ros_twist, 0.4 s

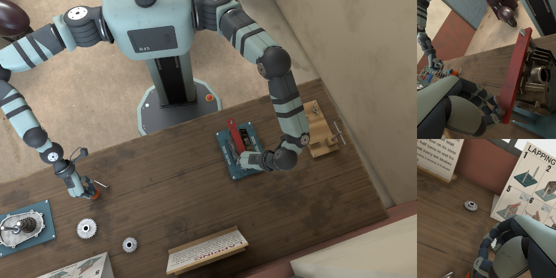R 539 -285 112, 0 37 -93, 100 -2 -1, 0, tips 14 33 90, 17 42 91, 6 37 57, -8 35 51. L 524 261 156, 0 0 -100, 33 94 0, 8, tips 13 -29 104, 21 -54 106, 5 -47 104, -8 -34 50. Base. Camera 802 117 1335, -31 2 -95, 12 99 -2

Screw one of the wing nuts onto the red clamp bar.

right_twist: {linear: {x: -0.001, y: 0.000, z: 0.001}, angular: {x: 0.00, y: 0.00, z: 0.00}}
right_gripper: {position: 0.000}
right_thumb: {thumb_x: 0.000, thumb_y: 0.000, thumb_z: 0.000}
right_index: {index_x: 0.000, index_y: 0.000, index_z: 0.000}
right_middle: {middle_x: 0.000, middle_y: 0.000, middle_z: 0.000}
right_ring: {ring_x: 0.000, ring_y: 0.000, ring_z: 0.000}
left_twist: {linear: {x: -0.007, y: 0.000, z: 0.037}, angular: {x: 0.00, y: 0.00, z: 2.12}}
left_gripper: {position: 0.019}
left_thumb: {thumb_x: 0.000, thumb_y: 0.015, thumb_z: 0.003}
left_index: {index_x: -0.001, index_y: -0.011, index_z: 0.000}
left_middle: {middle_x: 0.000, middle_y: -0.021, middle_z: 0.003}
left_ring: {ring_x: 0.000, ring_y: 0.000, ring_z: 0.007}
cmd_vel: {linear: {x: 0.000, y: 0.000}, angular: {z: 0.000}}
